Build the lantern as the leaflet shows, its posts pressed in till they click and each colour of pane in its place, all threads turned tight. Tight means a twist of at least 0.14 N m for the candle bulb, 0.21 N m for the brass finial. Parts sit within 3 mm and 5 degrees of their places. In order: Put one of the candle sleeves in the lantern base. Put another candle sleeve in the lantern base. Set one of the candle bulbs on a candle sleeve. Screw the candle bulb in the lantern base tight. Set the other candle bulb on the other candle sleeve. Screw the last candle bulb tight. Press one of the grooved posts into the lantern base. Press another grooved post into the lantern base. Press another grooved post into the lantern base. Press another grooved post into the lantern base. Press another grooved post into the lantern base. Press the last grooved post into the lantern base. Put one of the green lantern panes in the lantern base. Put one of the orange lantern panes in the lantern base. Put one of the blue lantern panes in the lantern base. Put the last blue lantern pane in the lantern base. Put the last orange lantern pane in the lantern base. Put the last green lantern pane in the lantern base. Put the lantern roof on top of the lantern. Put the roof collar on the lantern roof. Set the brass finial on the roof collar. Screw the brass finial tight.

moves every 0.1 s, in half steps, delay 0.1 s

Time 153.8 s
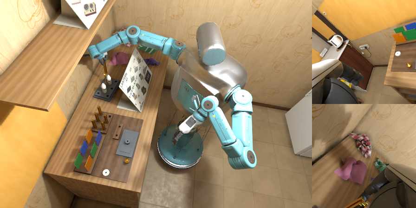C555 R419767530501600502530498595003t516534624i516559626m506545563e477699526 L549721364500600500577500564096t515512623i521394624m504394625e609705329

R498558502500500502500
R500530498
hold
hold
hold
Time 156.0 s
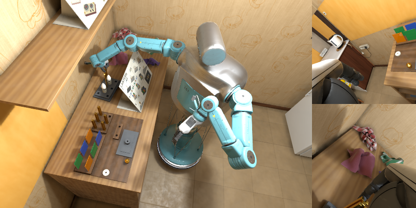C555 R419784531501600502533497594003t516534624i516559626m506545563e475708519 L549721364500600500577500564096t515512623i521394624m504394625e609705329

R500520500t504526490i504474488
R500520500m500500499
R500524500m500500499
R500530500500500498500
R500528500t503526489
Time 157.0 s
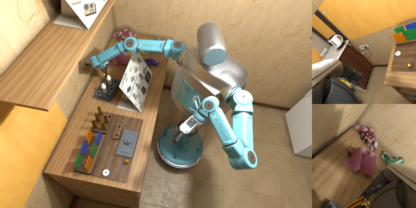C555 R419786531501600503534497594002t516535624i516558625m506545563e475710517 L550721364500600500577500564096t515512623i521394624m504394625e609705329

R502492500
hold
R500494500
hold
hold
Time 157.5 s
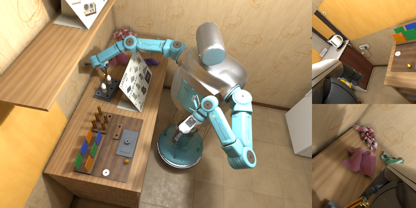C555 R419786531502600503533497594002t516534624i516558625m506545563e475709518 L549721364500600500577500564096t515512623i521394624m504394625e609705329

Rt502520493i504481492
Rt500507498i501493498
Rt499500500i499500500
R500492500t499499500i498501500
R500478500t499499499i499502499
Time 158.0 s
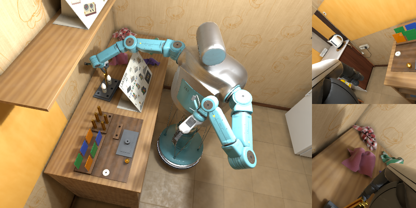C555 R419786531502600503533497594005t516532624i516559626m506545563e475709518 L549721364500600500577500564096t515512623i521394624m504394625e609705329

R500460500500498500500t500499499i499502499
R498444494500490500500t500495500i499506500m500500502
R496438486500480500500t500492500i500509500
R492446476500472500500t500494500i500507500m500499507e506464524
R488458466500466498500t500497500m500499504
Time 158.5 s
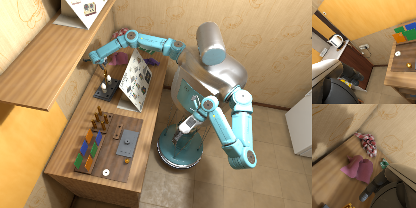C555 R418773529501600503524497597015t516526624i515567625m506545565e476703523 L549721364500600500577500564096t515512623i521394624m504394625e609705329

R482470456498462498500m500500506
R480476448498462498500m500500502
R476482438498462500500m500500502
R474488426498462500500m500500502
R470494418498462500500
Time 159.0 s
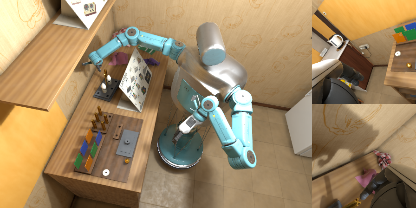C555 R414767518502600502494498600017t515524624i515570625m507544570e476698524 L549721364500600500577500564096t515512623i521394624m504394625e609705329

R470498412498462500500m500500502
R476500410498462500500m500500502
R482500410498462500500e490494460
R490498410498462500500e492490464
R496498410498462502500
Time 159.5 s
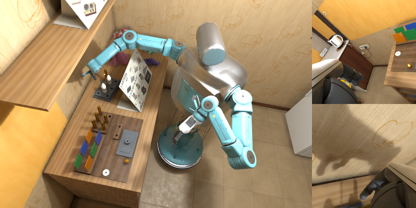C555 R407766493501600501458499591017t515524624i515570625m507544574e473697513 L549721364500600500577500564096t515512623i521394624m504394625e609705329

R506500410500462502500
R514500410500462500500
R522500410498462500500
R528500412498462500500
R532502416498462500500e498490482
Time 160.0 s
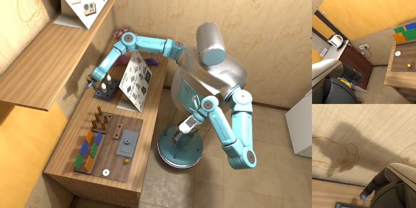C555 R410765470500600501429499571017t515524624i515570625m507544574e472696506 L549721364500600500577500564096t515512623i521394624m504394625e609705329

R532504420498462500500
R530510430498462500500
R526516438498462500500
R522524448498462500500
R518532456500464500500
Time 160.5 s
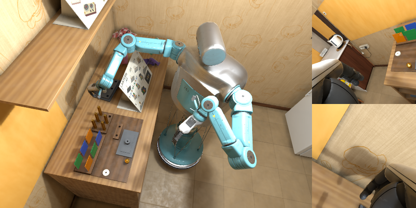C555 R417768451500600500410500543017t515524624i515570625m507544574e471695502 L549721364500600500577500564096t515512623i521394624m504394625e609705329

R514546466500466500500
R510556476498468500500e498518492
R504560488498480500500
R500558496
R500552500
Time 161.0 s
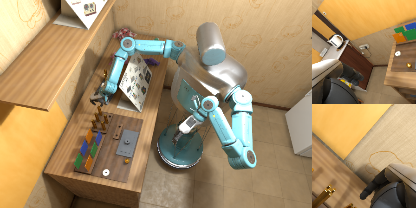C555 R420781444500600500402500519017t515524624i515570625m507544574e471700500 L549721364500600500577500564096t515512623i521394624m504394625e609705329

R498540500500500500500
R500522500
hold
hold
hold
Rt500504500i500497500
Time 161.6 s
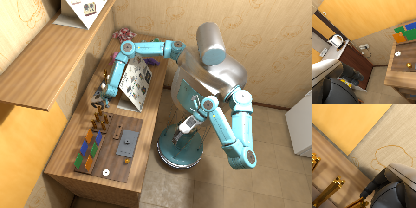C555 R420788444500600500402500519017t515524624i515570625m507544574e471704498 L549721364500600500577500564096t515512623i521394624m504394625e609705329

hold
Ri500496500
Rt500503500i500496500
Rt500503500
Ri500496500
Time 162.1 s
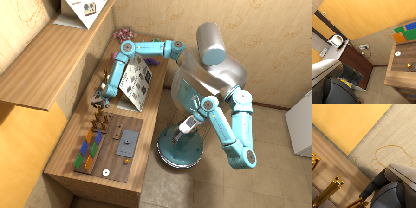C555 R420788444500600500402500519010t516529624i516565625m507544574e471704498 L549721364500600500577500564096t515512623i521394624m504394625e609705329

Rt500503500i500496500
Rt499503500i500496500
Rt499503500i500496500
Rt499501500i500496500
Rt500502499i500497499
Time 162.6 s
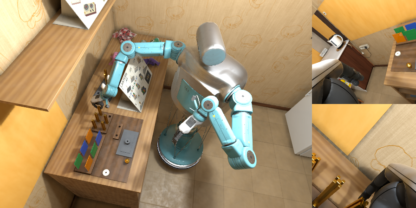C555 R420788444500600500402500519005t515532624i515560626m507544574e471704498 L549721364500600500577500564096t515512623i521394624m504394625e609705329

R498498500t501506498i501494498m500500498
R500484500t501510497i501492497m500500497
R500464500m500500497
R498446502500504500500t501510497i501491497m500500497
R496436506500512500500m500500497e500468510
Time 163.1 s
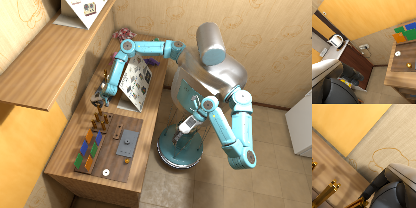C555 R420783444500600500402500519003t515533624i516559625m507544571e471703499 L549721364500600500577500564096t515512623i521394624m504394625e609705329

R490438514500524500500m500500497e500466502
R486446520500532500500t501509498m500500497
R482452528500536500500
R476454536500538500500m500500497
R470458544500540500500
